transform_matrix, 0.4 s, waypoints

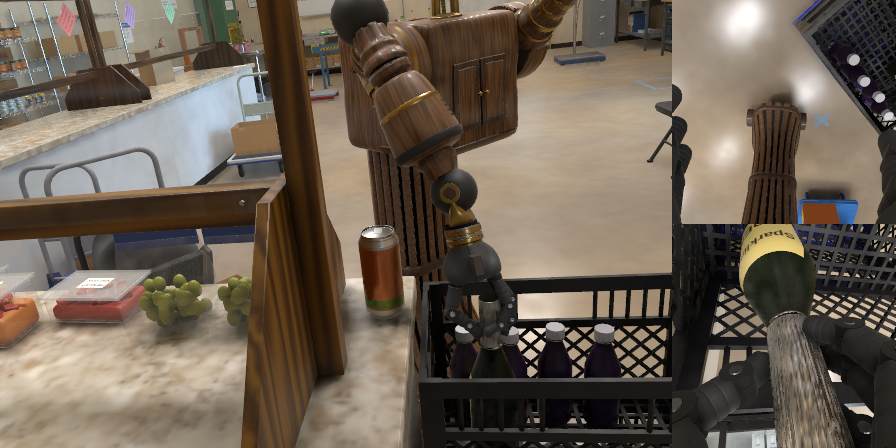R 578 -488 891, 32 -8 -94, 53 84 11, 26, tips 0 -15 140, 23 21 145, 0 29 147, -23 -1 136. L 668 -5 1310, 0 0 -100, 0 -100 0, 126, tips 0 76 145, 23 -74 147, 0 -74 147, -23 -74 147. Camera 1138 -1112 1415, -79 51 -35, 58 81 -13
right matrix: -0.789 0.526 0.318 0.578 0.531 0.844 -0.080 -0.488 -0.311 0.106 -0.945 0.891; gripper: 0.026; thumb: 0.000 -0.015 0.140; index: 0.023 0.021 0.145; middle: 0.000 0.029 0.147; ring: -0.023 -0.001 0.136
left matrix: 1.000 0.001 -0.002 0.668 0.001 -1.000 0.001 -0.005 -0.002 -0.001 -1.000 1.310; gripper: 0.126; thumb: 0.000 0.076 0.145; index: 0.023 -0.074 0.147; middle: 0.000 -0.074 0.147; ring: -0.023 -0.074 0.147

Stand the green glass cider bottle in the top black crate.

right matrix: -0.787 0.526 0.323 0.578 0.532 0.843 -0.078 -0.487 -0.313 0.110 -0.943 0.869; gripper: 0.011; thumb: 0.000 0.011 0.124; index: 0.023 0.005 0.139; middle: 0.000 0.010 0.142; ring: -0.023 -0.008 0.132
left matrix: 1.000 0.000 -0.002 0.668 0.000 -1.000 0.003 -0.005 -0.002 -0.003 -1.000 1.311
